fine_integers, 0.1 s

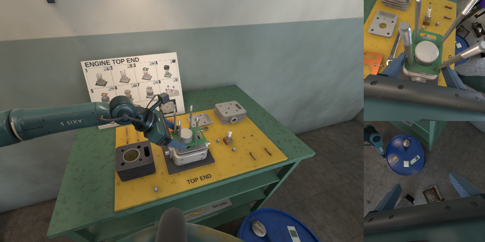R 300 -707 183, 14 24 -96, 86 -51 0, 110. L 477 -10 120, 18 -68 -71, -97 -24 -1, 81. Base. Head -3 41. Camera 113 -4 510, 75 -4 -66, -5 -100 0
29988,-70706,18303,-25887,-14821,-3625,11000,47720,-1044,12037,19997,-15671,8349,8067,0,0,0,-487,7197

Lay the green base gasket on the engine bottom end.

29961,-70735,18306,-25887,-14822,-3628,11000,47710,-1045,10752,20002,-15673,8349,7140,2,3,-3,-505,7197
